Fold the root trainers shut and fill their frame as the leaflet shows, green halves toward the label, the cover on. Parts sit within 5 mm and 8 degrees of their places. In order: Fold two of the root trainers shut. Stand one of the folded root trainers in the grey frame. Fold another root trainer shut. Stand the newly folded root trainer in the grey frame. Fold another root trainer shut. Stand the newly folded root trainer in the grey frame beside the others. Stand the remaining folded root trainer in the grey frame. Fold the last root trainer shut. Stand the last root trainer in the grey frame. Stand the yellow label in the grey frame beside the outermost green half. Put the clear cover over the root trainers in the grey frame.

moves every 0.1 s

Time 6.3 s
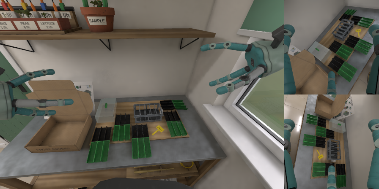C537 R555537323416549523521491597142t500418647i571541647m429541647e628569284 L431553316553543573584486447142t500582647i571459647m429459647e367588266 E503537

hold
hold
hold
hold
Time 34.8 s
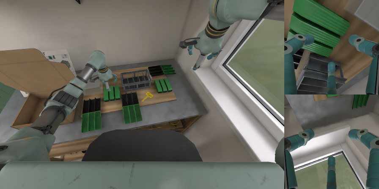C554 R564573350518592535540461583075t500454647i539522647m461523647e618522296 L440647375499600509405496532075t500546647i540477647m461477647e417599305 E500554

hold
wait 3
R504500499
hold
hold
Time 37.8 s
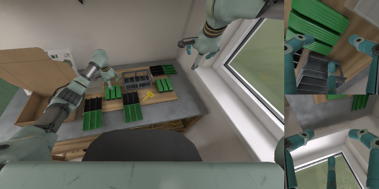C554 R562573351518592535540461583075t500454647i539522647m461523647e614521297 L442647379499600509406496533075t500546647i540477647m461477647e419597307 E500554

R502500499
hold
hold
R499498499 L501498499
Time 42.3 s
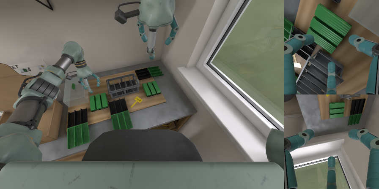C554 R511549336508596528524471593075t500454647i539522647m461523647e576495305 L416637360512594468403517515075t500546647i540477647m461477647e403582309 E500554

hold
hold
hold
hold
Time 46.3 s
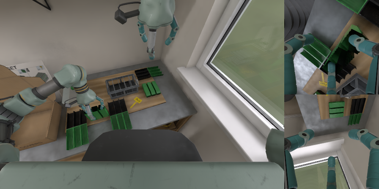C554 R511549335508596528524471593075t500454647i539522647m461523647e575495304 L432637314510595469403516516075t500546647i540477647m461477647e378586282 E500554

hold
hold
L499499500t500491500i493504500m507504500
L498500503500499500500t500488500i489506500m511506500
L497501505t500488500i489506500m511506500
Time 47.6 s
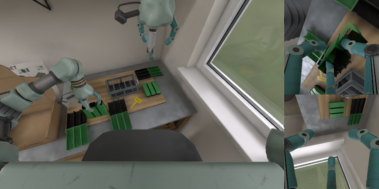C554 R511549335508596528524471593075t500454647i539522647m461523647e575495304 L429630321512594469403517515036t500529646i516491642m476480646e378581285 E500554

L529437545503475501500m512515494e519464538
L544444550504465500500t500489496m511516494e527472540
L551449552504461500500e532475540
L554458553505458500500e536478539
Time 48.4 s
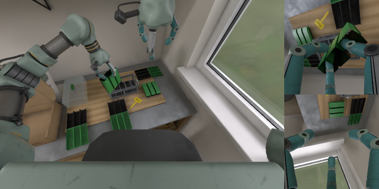C554 R511549335508596528524471593075t500454647i539522647m461523647e575495303 L459603356526596495423518438034t500529646i513493641m476480646e398565309 E500554

L563501561506452500500
L562501560506453500500
L558501555506456500500
L543501541505467500500
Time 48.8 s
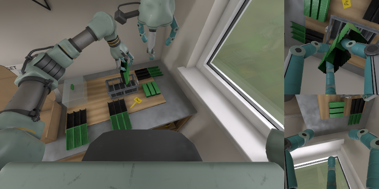C554 R511549335508596528524471593075t500454647i539522647m461523647e575495303 L479603377523596514465521409034t500529646i513493641m475481646e418562319 E500554

L528500525504479500500
L512500511503490500500
L504499503
Lt500488496m510517494
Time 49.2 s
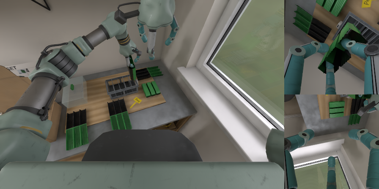C554 R511549335507596528524471593075t500454647i539522647m461523647e575495303 L485603384520596521483525405034t500529646i513493641m475481646e426561322 E500554

hold
L500499498500500500500
hold
L501505498499498500500
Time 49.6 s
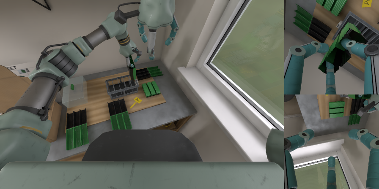C554 R511549335508596528524471593075t500454647i539522647m461523647e575495303 L486603384520596521483525405034t500530647i513493641m475482646e426561322 E500554

L503516498498496501500
L504525498498495502500
L504528499
L503523499
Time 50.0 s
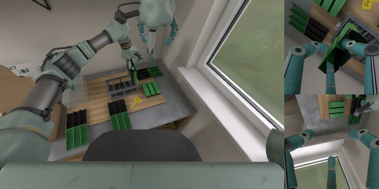C554 R511549335507596528524471593075t500454647i539522647m461523647e575495303 L486610384518596520487522403034t500530647i513493641m475482646e428564322 E500554

L501517498m509517494
L500512497499500500500
L499508498498500499500
L499507500495500498500
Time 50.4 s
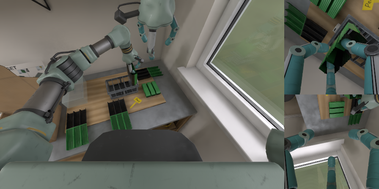C554 R511549335507596528524471593075t500454647i539522647m461523647e575495303 L487616384517597519487522403035t500530647i513493641m474482646e429568321 E500554

L499507503494500498500
L498510506493500497500
L497515509492500497500
L497523508492500497500
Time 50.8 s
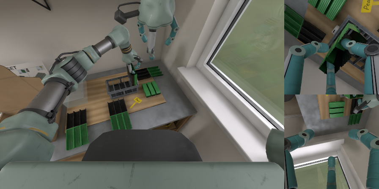C554 R511549335508596528524471593075t500454647i539522647m461523647e575495303 L486619386520597512488515402035t500530647i513493641m474482646e433568322 E500554

L498531505
L498534501
L499530499
L499523498
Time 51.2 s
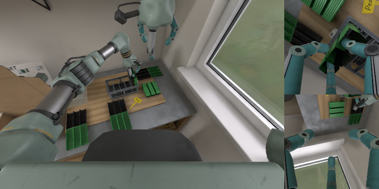C554 R511549335507596528524471593075t500454647i539522647m461523647e575495303 L485630388522597507488510401035t500530647i513493641m474482646e438573321 E500554

L500515498
L500513498
L500512498
L500511498
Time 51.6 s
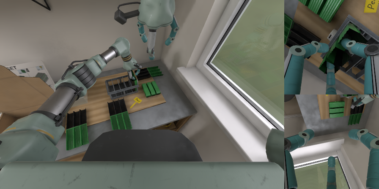C554 R511549335507596528524471593075t500454647i539522647m461523647e575495303 L485636388522597507488510401035t500530647i513493641m474482646e439576321 E500554

hold
hold
hold
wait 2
L499499498
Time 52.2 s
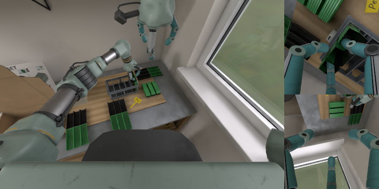C554 R511549335507596528524471593075t500454647i539522647m461523647e575495303 L485638388522597507488510401035t500530647i513493641m474482646e439577321 E500554

L498499498
hold
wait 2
L499496498t500490497m509509497
L499491498t500497499m503504499
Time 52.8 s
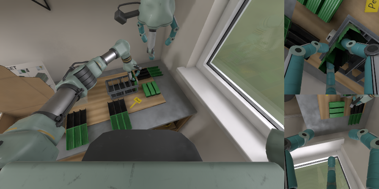C554 R511549335507596528524471593075t500454647i539522647m461523647e575495303 L485638388522597507488510401035t500530647i513493641m474481646e439577321 E500554

L499484498t500501500i501500500m499500500
L500475498t500503500i502499500m498500500
L501462501500498500500t500503500i503498501m497499500
L501451501t500504500i504497501m496499500
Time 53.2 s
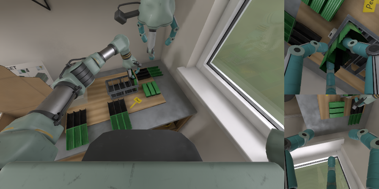C554 R511549335507596528524471593075t500454647i539522647m461523647e575495303 L485629388522597507489510401041t500533647i515491642m471480647e438574321 E500554

L499450486500506500500t500511500i518490504m489496500
L495459464500517500500t500512500i521488504m489496500
L490485444500527500500i519489503m493498500
L487512433500533500500
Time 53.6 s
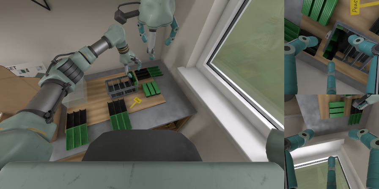C554 R511549335507596528524471593075t500454647i539522647m461523647e575495303 L483618377523597504471511405071t500545647i535480646m461477647e428569321 E500554

L487532427500536500500i506497501m499500500
L488539426500537500500
L489538427500537500500
L489537428500537501500i501499500
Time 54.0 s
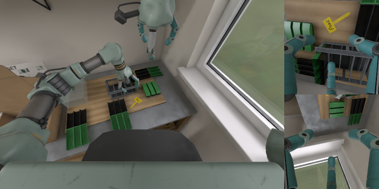C554 R511549335507596528524471593075t500454647i539522647m461523647e575495303 L480630354522597496435512425074t500546647i539478647m461477647e414580313 E500554

L489536428500536501500
L490535428499536501500e479532475
L489534428499536500500e482532474
L489534429499536500500e484532473
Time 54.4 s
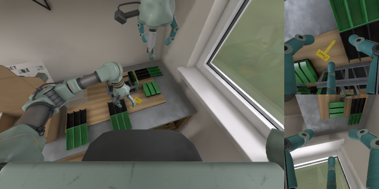C554 R511549335507596528524471593075t500454647i539522647m461523647e575495303 L476642330518598487410511458075t500546647i539477647m461477647e405590305 E500554

L489534429500536500500e485530472
L489535428500536501500e488530472
L490534429500535501500
L491532433500533501500
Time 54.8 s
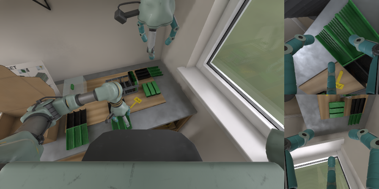C554 R511549335508596528524471593075t500454647i539522647m461523647e575495304 L472654307511598482401510497075t500546647i539477647m461477647e401600295 E500554

L493524448500526500500
L496516465500517500500
L498507483
L500503492500503500500
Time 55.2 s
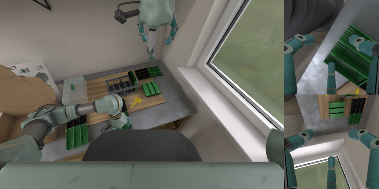C554 R511549335508596528524471593075t500454647i539522647m461523647e575495304 L471660296507598480402510516075t500546647i539477647m461477647e399606290 E500554

L500500498500501500500
hold
hold
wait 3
L501499500
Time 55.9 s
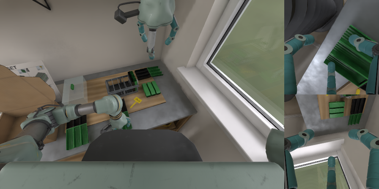C554 R511549335508596528524471593075t500454647i539522647m461523647e575495304 L471660296507598480402511517075t500546647i539477647m461477647e399606289 E500554

L502499500
hold
hold
hold
L500512501t500497500i498501500m502502500
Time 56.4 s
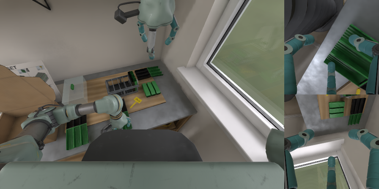C554 R511549335508596528524471593075t500454647i539522647m461523647e575495304 L471660296507598480402511517075t500546647i539477647m461477647e399606290 E500554

L499522503t500489500i491506500m509506500
L499521503t500488500i490506500m510506500
L499510502t500488500i490506500m511506500
L499503501501501500500t500498500i498501500m502501500
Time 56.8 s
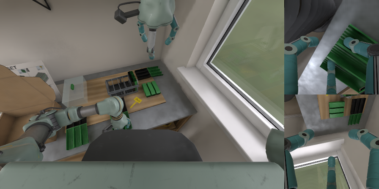C554 R511549335508596528524471593075t500454647i539522647m461523647e575495304 L471665297507598480402510517053t500534647i530483647m471482647e400609288 E500554

L499502500t500498500i498501500m501502500
L501492498501500500500e500499501
L506479498502497501500m501502500e503492510
L520470504506486503500e515489522
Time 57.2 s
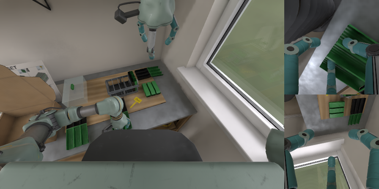C554 R511549335508596528524471593075t500454647i539522647m461523647e575495304 L471663297507598481402510517050t500533647i529484647m471483647e400608288 E500554

L535469511510475505500
L544477519512466507500
L545483525512464508500
L541487531512463510500
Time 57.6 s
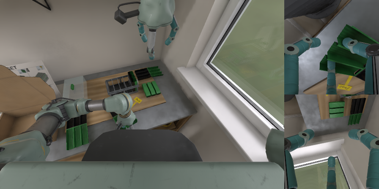C554 R511549335508596528524471593075t500454647i539522647m461523647e575495304 L483655303504600495401503486050t500533647i529484647m471483647e411604300 E500554

L535489535512464512500
L529490538512465515500e559470537
L524490540511466517500e559467533
L518490542510466519500e559464528
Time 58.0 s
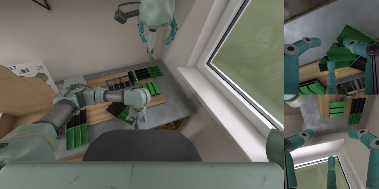C554 R511549335508596528524471593075t500454647i539522647m461523647e575495304 L492653316487599506415492448050t500533647i529484647m471483647e430594312 E500554

L513491544509467520500
L507492545507468522500
L502492545505469523500
L496492541503471524500
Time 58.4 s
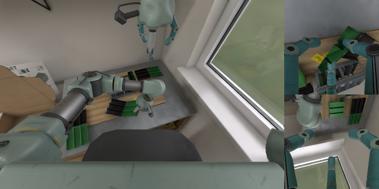C554 R511549335507596528524471593075t500454647i539522647m461523647e575495304 L495650331461592504443480420050t500533647i529484647m471483647e449582320 E500554

L492492537502474525500
L489493528500479526500
L489495520499485527500
L489493511499491519500
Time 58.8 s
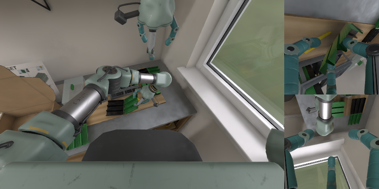C554 R511549335507596528524471593075t500454647i539522647m461523647e575495303 L491648341436577490474467409050t500533647i528484647m471483647e470576318 E500554

L488488503501497504500
L486483498503500489500e457487516
L481479495504501478500
L475477494504500471500
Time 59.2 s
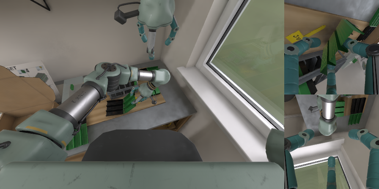C554 R510549335507596528524471593075t500454647i539522647m461523647e574495303 L487644342439578490475469408050t500533647i528484647m471483647e462573321 E500554

L469474494505500467500
L463474493505500462500e384508491
L457477491506500458500e374524471
L450482490507500455500e373539450
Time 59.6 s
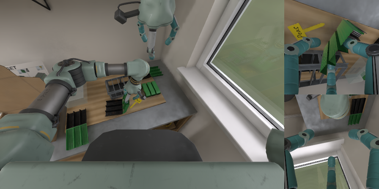C554 R511549335507596528524471593075t500454647i539522647m461523647e575495303 L478637340476597495466487407050t500533647i528484647m471483647e426573320 E500554

L446489490507500455500e381546431
L451494491507500462500
L465498494505500473500
L481499497503500485500
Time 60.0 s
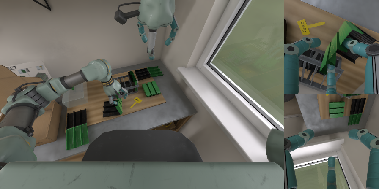C554 R511549335508596528524471593075t500454647i539522647m461523647e576495304 L464635337521598503466510407050t500533647i528484647m471483647e393586298 E500554

hold
hold
hold
Lm501501499
